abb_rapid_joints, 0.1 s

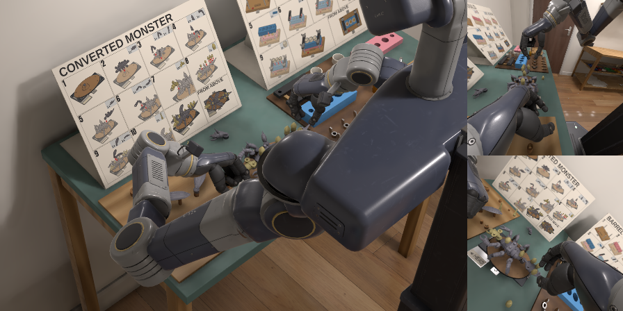R joints 80 38 -99 123 24 -77 25, 416 -184 123, 0 -1 -100, 98 19 0, 16, tips 15 31 124, 24 62 125, 7 62 126, -10 40 66, -21 39 60. L joints 39 55 -92 68 115 -79 -40, 367 53 79, -69 -17 -70, -23 97 0, 13, tips 15 -27 125, 15 -67 126, 7 -44 74, -10 -40 66, -21 -39 60. Torso joints 648. Base. Camera -402 787 1345, 50 -46 -73, -66 -75 1
T_ROB_R: MoveAbsJ [80.2,37.7,-99.1,122.5,23.7,-76.6,25.4], vmax, fine, tool0;
T_ROB_R: g_MoveTo 16.1;
T_ROB_R: Set_thumb [14.8,31.3,124.5];
T_ROB_R: Set_index [23.5,62.3,125.1];
T_ROB_R: Set_middle [6.8,62.5,125.6];
T_ROB_R: Set_ring [-9.7,39.7,65.5];
T_ROB_R: Set_little [-21.3,39.2,59.8];
T_ROB_L: MoveAbsJ [38.7,54.9,-92.2,68.2,114.8,-78.7,-40.3], vmax, fine, tool0;
T_ROB_L: g_MoveTo 13.5;
T_ROB_L: Set_thumb [15.1,-26.7,124.7];
T_ROB_L: Set_index [15.0,-66.7,125.6];
T_ROB_L: Set_middle [6.6,-43.6,73.8];
T_ROB_L: Set_ring [-9.7,-40.1,66.1];
T_ROB_L: Set_little [-21.0,-39.1,59.7];
Set_torso [648.4];
Set_base [0.0,0.0,0.0];

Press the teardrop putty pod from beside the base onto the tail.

T_ROB_R: MoveAbsJ [84.1,44.5,-99.8,121.2,39.7,-68.4,9.4], vmax, fine, tool0;
T_ROB_R: g_MoveTo 16.6;
T_ROB_R: Set_thumb [15.0,30.8,124.4];
T_ROB_R: Set_index [23.5,62.4,125.0];
T_ROB_R: Set_middle [6.8,62.6,125.6];
T_ROB_R: Set_ring [-9.7,39.9,65.0];
T_ROB_R: Set_little [-21.0,39.3,59.4];
T_ROB_L: g_MoveTo 13.6;
T_ROB_L: Set_thumb [15.2,-26.6,124.8];
T_ROB_L: Set_index [14.8,-66.9,125.6];
T_ROB_L: Set_middle [6.6,-43.6,73.9];
T_ROB_L: Set_little [-21.6,-39.1,59.0];
